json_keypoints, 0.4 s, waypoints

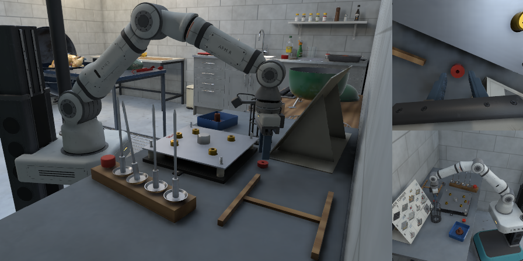R 683 -160 37, 0 0 -100, -7 100 0, 41. Base. Camera 565 -950 356, -9 94 -31, 99 10 1
{"arm": {"points": [683.3, -159.6, 156.9, 685.2, -190.1, 36.9, 681.0, -129.0, 36.9]}, "base": [0.0, 0.0, 0.000]}

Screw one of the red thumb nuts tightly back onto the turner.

{"arm": {"points": [683.1, -159.0, 122.3, 685.3, -189.5, 2.3, 681.1, -128.4, 2.3]}, "base": [0.1, 0.0, 0.000]}
